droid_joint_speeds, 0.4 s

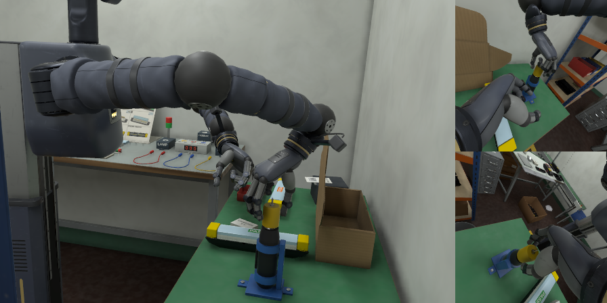R joints 100 31 -116 73 -63 108 19, 513 -259 185, 0 1 -100, -94 -33 0, 45, tips 15 17 124, 24 76 125, 7 77 125, -10 40 66, -21 39 59. L joints 73 32 -94 113 54 -22 86, 424 -115 196, -38 -72 -58, -89 46 0, 24, tips 15 -20 124, 15 -74 126, 6 -43 74, -10 -40 66, -21 -39 59. Torso joints 725. Base. Camera 373 -1054 516, 5 97 -24, 100 -4 5

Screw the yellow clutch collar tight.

[0.27, 0.05, -0.22, 0.88, -0.98, -0.26, -1.43, 0.53, 0.000, 0.000, 0.000, 0.000, 0.000, 0.000, 0.000, 0.000, 0.000, 0.000, 0.000, 0.000, 0.000, 0.000, 0.000, 0.00, 0.00, 0.00, 0.00, 0.00, 0.00, 0.00, 0.74, 0.000, 0.000, 0.000, 0.000, 0.000, 0.000, 0.000, 0.000, 0.000, 0.000, 0.000, 0.000, 0.000, 0.000, 0.000, 0.001, 0.000, 0.000, 0.000]
